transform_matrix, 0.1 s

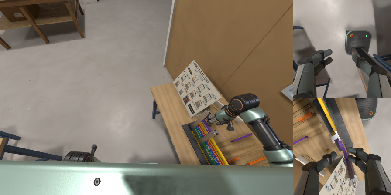R 376 -385 302, 1 3 -100, 6 100 3, 26, tips 0 -22 145, 12 22 146, -12 22 147. L 152 252 241, 0 3 -100, -4 -100 -3, 49, tips 0 34 146, 12 -32 146, -12 -32 146. Base. Camera 121 1 943, 55 1 -83, 2 -100 0
right matrix: -0.998 0.063 0.008 0.376 0.063 0.998 0.026 -0.385 -0.006 0.027 -1.000 0.302; gripper: 0.026; thumb: 0.000 -0.022 0.145; index: 0.012 0.022 0.146; middle: -0.012 0.022 0.147
left matrix: 0.999 -0.041 -0.001 0.152 -0.040 -0.999 0.031 0.252 -0.003 -0.031 -1.000 0.241; gripper: 0.049; thumb: 0.000 0.034 0.146; index: 0.012 -0.032 0.146; middle: -0.012 -0.032 0.146
base: 0.000 0.000 0.000

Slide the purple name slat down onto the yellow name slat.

right matrix: -0.975 0.220 0.010 0.381 0.221 0.975 0.027 -0.437 -0.004 0.029 -1.000 0.288; gripper: 0.027; middle: -0.012 0.022 0.146
left matrix: 0.999 -0.041 -0.002 0.152 -0.040 -0.999 0.033 0.251 -0.003 -0.033 -0.999 0.242; gripper: 0.050; index: 0.012 -0.033 0.147; middle: -0.012 -0.033 0.147
